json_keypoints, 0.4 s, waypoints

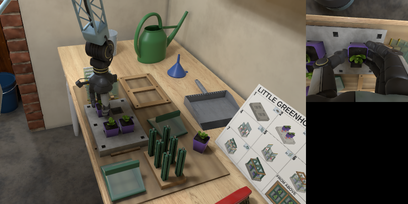R 520 296 81, 0 3 -100, -3 100 3, 51, tips 0 -36 176, 30 33 177, 0 38 179, -30 32 178. Base. Camera 339 -653 787, 33 75 -57, 93 -36 6
{"arm": {"points": [519.8, 292.2, 200.5, 520.7, 260.5, 79.5, 518.8, 331.1, 81.6], "thumb": [0.0, -36.4, 175.6], "index": [30.3, 33.0, 177.4], "middle": [0.0, 37.5, 178.7], "ring": [-30.3, 32.5, 177.6]}, "base": [0.0, 0.0, 0.000]}

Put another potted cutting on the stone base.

{"arm": {"points": [523.6, 287.7, 244.1, 525.7, 245.9, 122.8, 521.3, 336.8, 125.6], "thumb": [0.0, -49.5, 174.7], "index": [30.3, 44.3, 177.5], "middle": [0.0, 47.6, 177.7], "ring": [-30.3, 45.3, 177.7]}, "base": [-0.1, 0.0, 0.000]}
